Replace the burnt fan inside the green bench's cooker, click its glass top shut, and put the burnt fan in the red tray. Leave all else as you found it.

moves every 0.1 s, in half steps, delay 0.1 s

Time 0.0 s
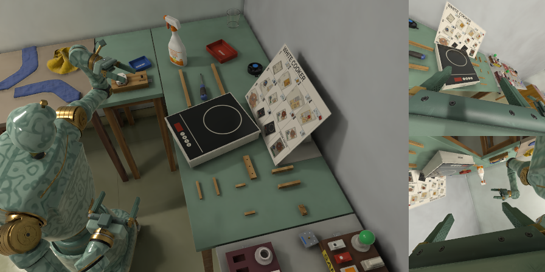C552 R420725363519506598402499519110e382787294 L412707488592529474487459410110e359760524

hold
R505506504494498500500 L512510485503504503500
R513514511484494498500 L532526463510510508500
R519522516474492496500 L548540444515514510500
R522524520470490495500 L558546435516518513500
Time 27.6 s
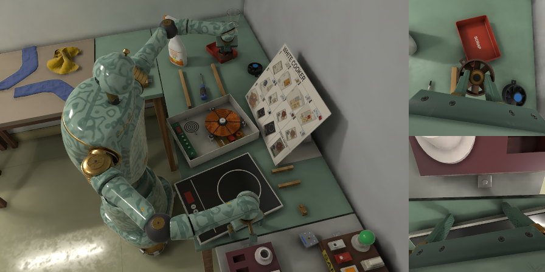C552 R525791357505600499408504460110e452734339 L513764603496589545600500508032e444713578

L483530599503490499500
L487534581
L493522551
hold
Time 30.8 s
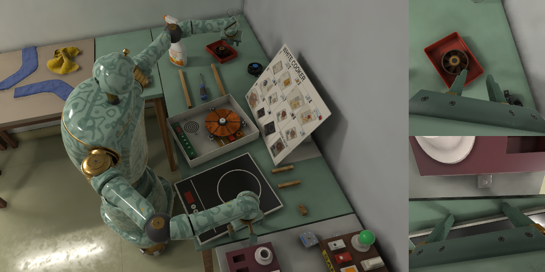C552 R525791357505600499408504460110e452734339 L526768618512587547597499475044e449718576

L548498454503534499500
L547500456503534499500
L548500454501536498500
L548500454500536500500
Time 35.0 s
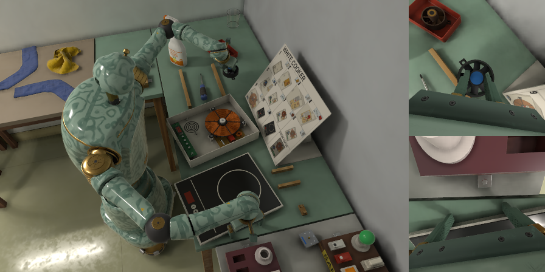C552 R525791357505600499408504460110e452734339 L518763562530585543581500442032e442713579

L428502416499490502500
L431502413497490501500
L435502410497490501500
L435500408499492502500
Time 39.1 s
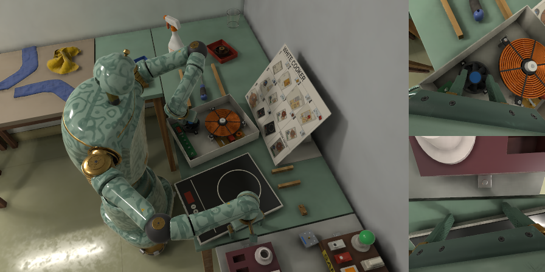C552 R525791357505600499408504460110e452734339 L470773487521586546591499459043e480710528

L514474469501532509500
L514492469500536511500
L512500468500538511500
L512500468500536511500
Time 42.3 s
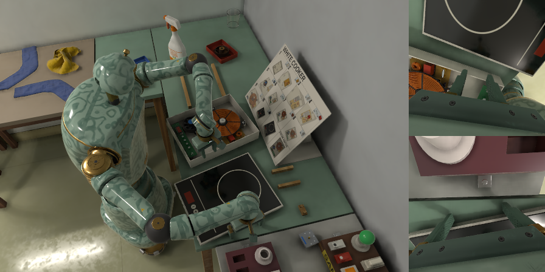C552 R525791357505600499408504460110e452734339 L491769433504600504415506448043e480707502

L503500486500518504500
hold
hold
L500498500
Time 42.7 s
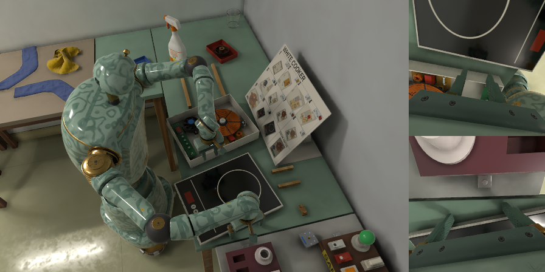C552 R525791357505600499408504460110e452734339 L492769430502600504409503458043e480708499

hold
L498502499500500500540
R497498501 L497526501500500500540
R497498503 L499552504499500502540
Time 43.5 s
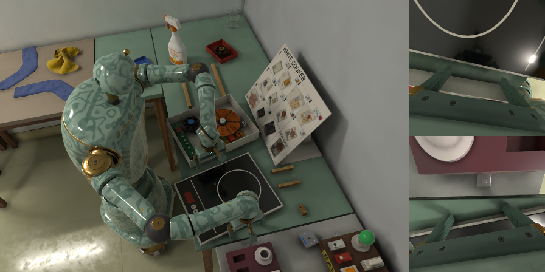C552 R524791357504600498409503459110e452734339 L492785431501600504410502457110e482716499

R494498509 L503528493
R492498514 L505510487
R492498516 L507500483
R491498518 L507498483
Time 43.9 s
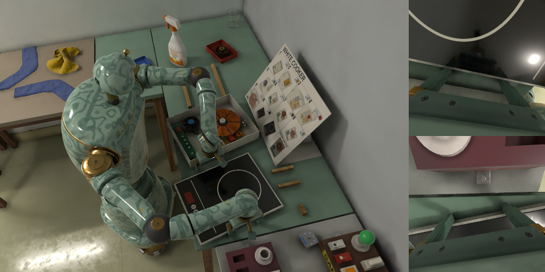C552 R524791358505600498409504459110e451734338 L493790429500600504409502458110e482720497

R490500520 L507498483
hold
hold
R491488522 L508482484
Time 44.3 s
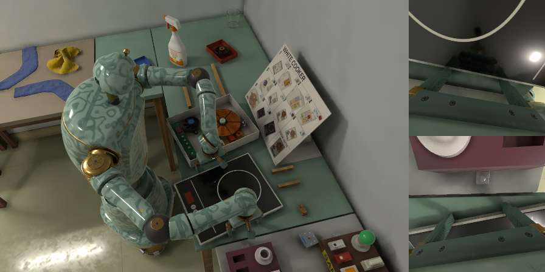C552 R523791358506600496409504459110e451734338 L493790429500600506409502458110e482720495

R491470522 L508466484
R492440520 L509436482
R491420522 L508414484
R490410526 L507404488
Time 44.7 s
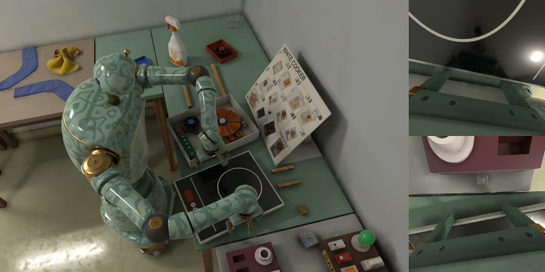C552 R523783358506600496409503460110e451731338 L493783429499600506409502458110e481717495

R490414537 L505408498
R488436568 L502432529
R483464603505498504500 L497458563493496497500
R480484627 L492480585e506494599
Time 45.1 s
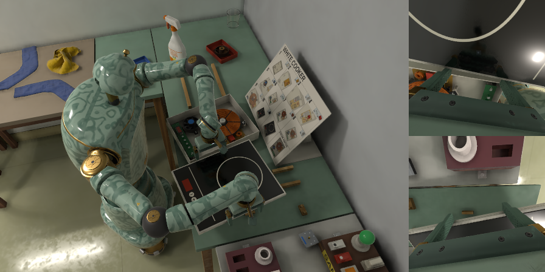C552 R523769364506600496409504459110e452722339 L492768435499600506409502458110e480707500

R478494633505498504500 L491490593494496498500
R476498632507498505500 L489494593494496498500
R477498630 L490494591494496498500
R478498631507496505500e534512554 L490494591494496498500
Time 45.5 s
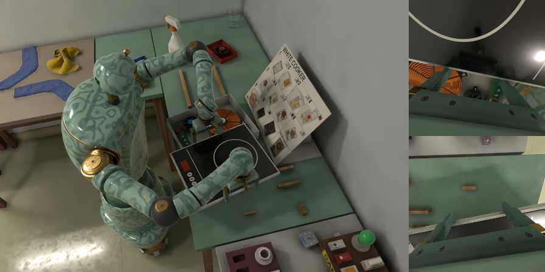C552 R521768386505600495409502458110e458721347 L488768457499600505410501457110e479706522

R478498633 L489494593494496498500
R477500630 L491494593494496498500
R477498630506498502500 L492494591494496498500
R477498630506498502500 L491494593
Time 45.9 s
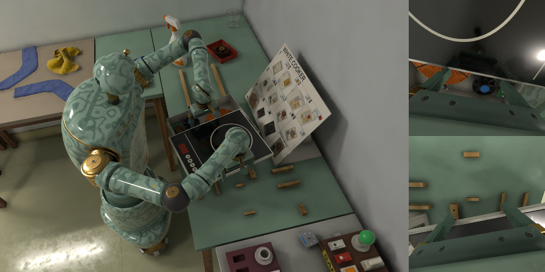C552 R518769409504600495410501456110e465722359 L485769479498600505411500455110e473706543

R477498630507498503500 L492494591494496498500
R476498620507498503500 L491494582
R478498605 L493494566494496498500
R482496573e511510547 L499494536
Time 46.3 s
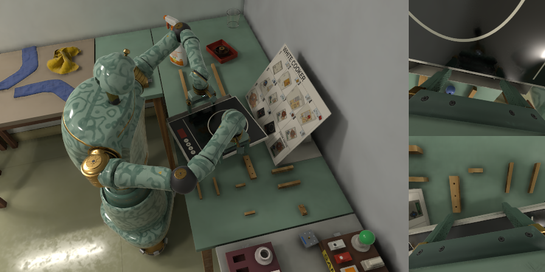C552 R516770430503600494411500455110e470722374 L481769500497600505411500454110e461709563

Re506512522
hold
hold
R485494522
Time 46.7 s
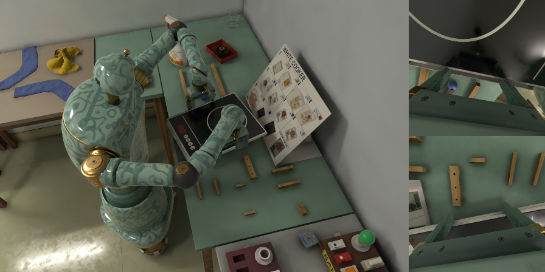C552 R516770434503600495411500455110e471723380 L481769503497600505412500453110e456710568

R483494526506500502500 L506492491
R476494540 L499492508
R467494558506502502500 L490494524493500497500
R464498565 L487498533
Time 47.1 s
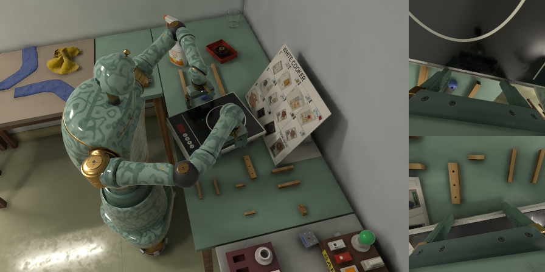C552 R514770437503600495411500455110e471723381 L480769506497600505412499453110e455711569

R465504561 L487504527
R473516545506500500500 L496514511
R480522529 L503520497
R485522522 L507518488
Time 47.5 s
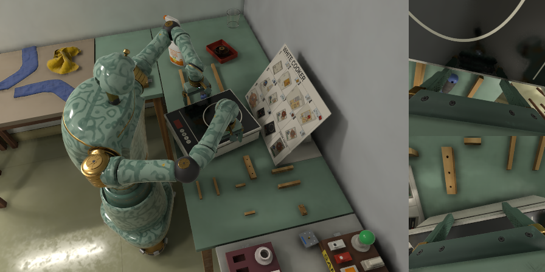C552 R511773444503600494411500455110e472724385 L476773513497600504411499454110e448714576

R486516520 L507514488
R486512520 L505510487
R486510520 L505508487
R487508521 L507502488
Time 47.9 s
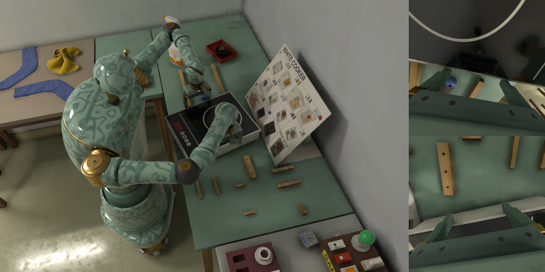C552 R511777444503600494411500455110e472727385 L476777513497600504411500454110e448716576

L507498488
hold
hold
R490500513 L504498495
R494500504 L502498501
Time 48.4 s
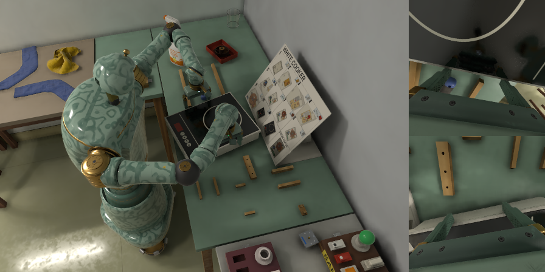C552 R511778444503600494411500455110e472728385 L476777513497600504411500454110e448717576

R500500496 L498496506
R503496488 L494492510496498499500
R504472489 L494472509
R500452500504500501500 L499454497499500497500
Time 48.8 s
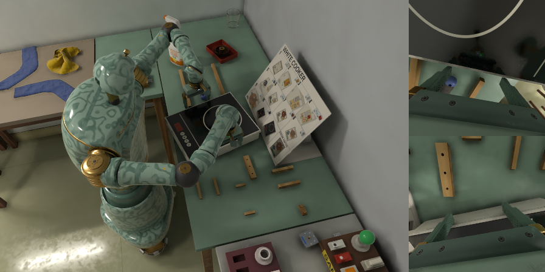C552 R511777443502600496411500455110e472728383 L476776515498600502412499453110e446718578

R493456519512500507500 L508460480490500492500
R482476534523500511500 L517478464479500487500
R479492543527500513500e501536498 L521494457473500487500
R479502543527500513500 L521502459473500487500
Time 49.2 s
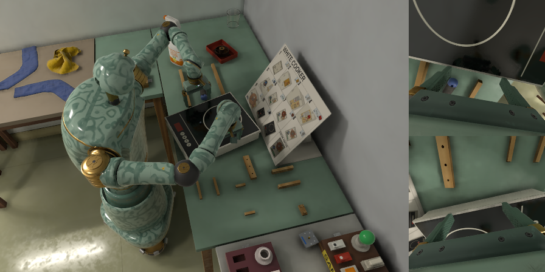C552 R509770447497600508411501455110e472726383 L478770510505600492411501454110e444717578

R484514530518500509500 L512512470482500491500
R492522514509500506500 L504520484491500494500
R496520505504500501500 L500520494
R497516501 L498516499498500499500
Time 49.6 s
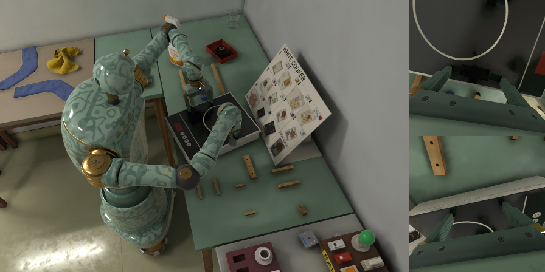C552 R507773452491598519411500455110e472733383 L481773504510598482411501453110e444719579

R497516501 L500516500
R499520502 L500520500500500500500
L500520500
hold
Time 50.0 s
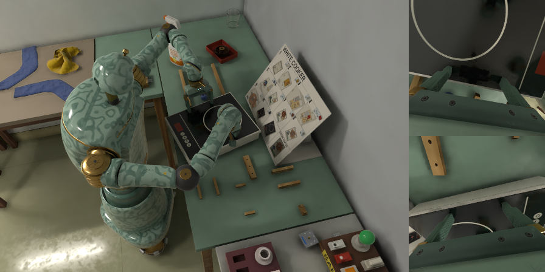C552 R506774452491598519411501455109e472734383 L481773504510598481411500454110e444720579

hold
R497498501 L499498502e501492498
R497476501 L499476502e500486500
R493448497 L500448500e494478500
R487426490 L498428499
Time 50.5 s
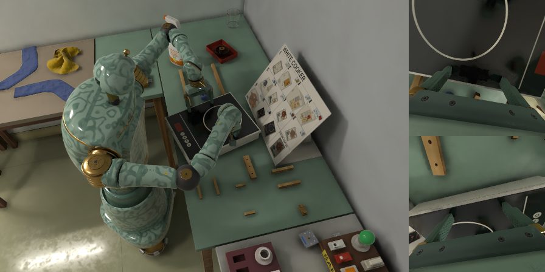C552 R507772453491598519411500455110e472733383 L481772504510598481411500454110e443719579

R481420484 L500418500
R479424481 L502418501
R479430483 L500424500
R480442486 L498438499
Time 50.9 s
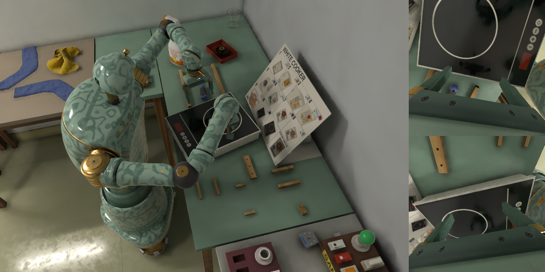C552 R503757450491598519411501455110e471723380 L481756504510598481411500454110e443713578

R487466490 L500464500
R494488498 L500488500
hold
hold
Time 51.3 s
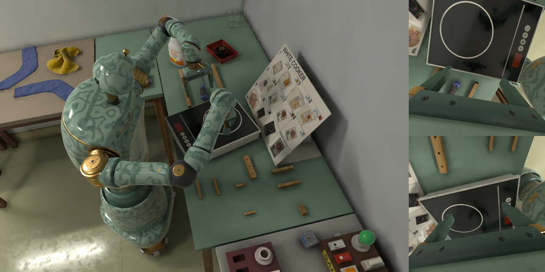C552 R500749448491598519411501455110e470718378 L481747504510598481411500454110e443710577

hold
hold
L500500500
hold
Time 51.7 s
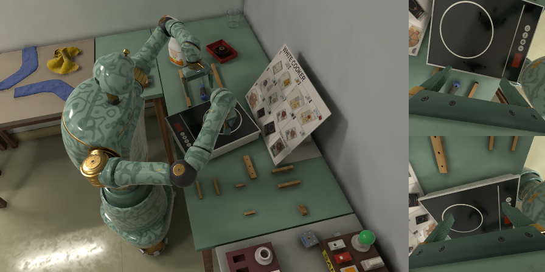C552 R500749448491598519411501455110e470718378 L481747504510598481411500454110e443710577

hold
hold
hold
hold
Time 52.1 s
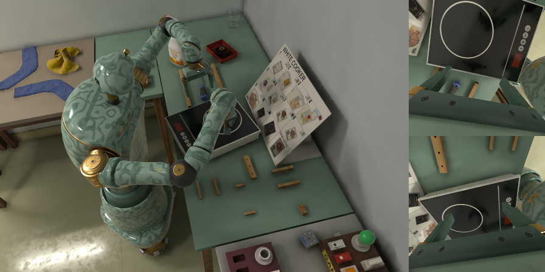C552 R500749448491598519411501455110e470718378 L481747504510598481411500454110e443710577

done
